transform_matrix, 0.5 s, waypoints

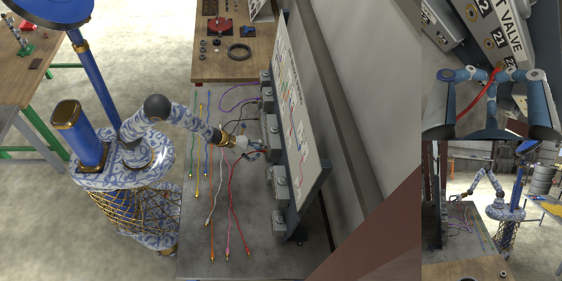R 651 0 206, 88 2 -48, 26 -86 44, 18, tips 0 -18 132, 12 7 129, -16 9 132. Base. Camera 475 -745 1305, -4 59 -81, 100 3 -3
matrix: 0.400 0.257 0.880 0.651 0.509 -0.860 0.020 0.000 0.762 0.440 -0.475 0.206; gripper: 0.018; thumb: 0.000 -0.018 0.132; index: 0.012 0.007 0.129; middle: -0.016 0.009 0.132
base: 0.000 0.000 0.000

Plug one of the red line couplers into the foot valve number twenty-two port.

matrix: 0.401 0.257 0.879 0.651 0.509 -0.860 0.020 -0.001 0.762 0.440 -0.476 0.206; gripper: 0.000; thumb: 0.000 -0.007 0.133; index: 0.012 0.007 0.132; middle: -0.006 0.004 0.133
